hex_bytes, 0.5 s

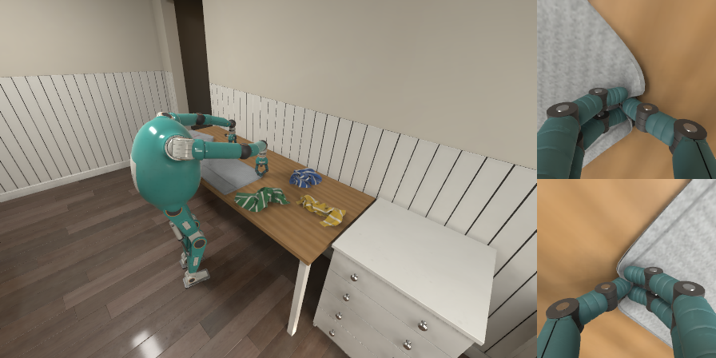R -12 850 1448, 0 100 0, -100 0 -2, 0, tips 0 -5 142, 12 6 144, -12 8 145. L -284 850 1886, 1 100 0, 52 0 85, 0, tips 0 5 142, 12 -7 144, -12 -6 144. Base. Camera 1666, 2 52 85, 100 -5 0

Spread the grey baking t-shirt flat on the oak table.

81F825731800800800FFF8008008008008008008008008008017D3712800800800FFF800800800800800800800800800800800800
